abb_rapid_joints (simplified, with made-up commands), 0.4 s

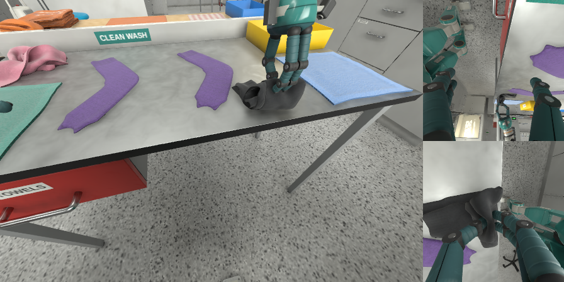R joints 103 55 -115 90 119 -69 -142, 430 -234 871, -30 -3 -96, -95 -5 30, 6, tips 0 -17 146, 12 5 148, -12 6 147. L joints -59 139 34 109 -13 33 -13, 362 240 902, 0 -58 -81, 100 0 0, 126, tips 0 75 145, 12 -74 147, -12 -74 147. Torso joints 482. Base. Head -15 50. Camera 183 -20 1032, 62 -17 -77, -26 -97 0
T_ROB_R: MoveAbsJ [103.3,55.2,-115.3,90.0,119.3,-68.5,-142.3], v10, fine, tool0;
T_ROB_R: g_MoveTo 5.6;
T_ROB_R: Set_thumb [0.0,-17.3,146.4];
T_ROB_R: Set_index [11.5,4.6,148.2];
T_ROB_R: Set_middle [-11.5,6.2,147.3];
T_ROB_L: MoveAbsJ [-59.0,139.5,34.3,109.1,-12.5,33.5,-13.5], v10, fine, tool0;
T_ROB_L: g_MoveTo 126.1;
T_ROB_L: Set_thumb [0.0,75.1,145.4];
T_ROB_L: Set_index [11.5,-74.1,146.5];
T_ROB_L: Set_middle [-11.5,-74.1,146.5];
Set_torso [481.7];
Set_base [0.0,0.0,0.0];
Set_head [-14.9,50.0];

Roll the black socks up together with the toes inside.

T_ROB_R: MoveAbsJ [99.0,48.6,-112.8,75.6,123.9,-76.7,-150.2], v150, fine, tool0;
T_ROB_R: g_MoveTo 0.0;
T_ROB_R: Set_thumb [0.0,-2.4,140.8];
T_ROB_R: Set_index [11.5,-8.3,142.2];
T_ROB_R: Set_middle [-11.5,-4.3,142.4];
T_ROB_L: MoveAbsJ [-59.0,139.4,34.3,109.1,-12.5,33.5,-13.5], v10, fine, tool0;
Set_base [0.0,-0.1,0.0];
Set_head [-14.9,49.9];
